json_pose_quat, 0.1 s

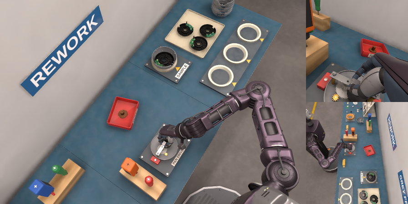R 462 -59 83, -7 39 -92, 99 11 -3, 3, tips 13 28 104, 14 50 105, 5 37 53, -8 34 48, -18 34 44. Base. Camera 254 180 1177, 31 -29 -91, -76 -65 -4
{"arm": {"position": [0.462, -0.059, 0.083], "rotation": [0.158, -0.657, -0.727, -0.122], "gripper": 0.003, "thumb": [0.013, 0.028, 0.104], "index": [0.014, 0.050, 0.105], "middle": [0.005, 0.037, 0.053], "ring": [-0.008, 0.034, 0.048], "little": [-0.018, 0.034, 0.044]}, "base": [0.000, 0.000, 0.000]}

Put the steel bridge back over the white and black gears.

{"arm": {"position": [0.462, -0.059, 0.082], "rotation": [0.158, -0.660, -0.724, -0.123], "gripper": 0.000, "thumb": [0.015, 0.039, 0.101], "index": [0.015, 0.039, 0.101], "middle": [0.005, 0.038, 0.053]}}
